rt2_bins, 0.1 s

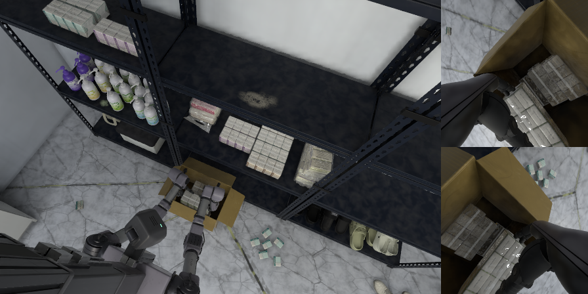R 532 -74 390, -17 72 -67, -17 -69 -70, 96, tips 15 -12 123, 26 106 124, 5 106 125, -11 40 66, -27 37 59. L 532 69 390, -15 -76 -63, 18 -65 74, 96, tips 15 12 123, 26 -107 124, 5 -107 125, -11 -40 66, -27 -38 59. Base. Camera 171 -276 2152, 40 15 -91, 41 -91 3

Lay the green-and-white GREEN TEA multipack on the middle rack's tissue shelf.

0 128 128 135 128 128 128 0 128 128 128 128 128 128 128 128 128 128 128 128 128 128 128 128 128 135 128 128 128 0 128 128 128 128 128 128 128 128 128 128 128 128 128 128 128 128 128 128
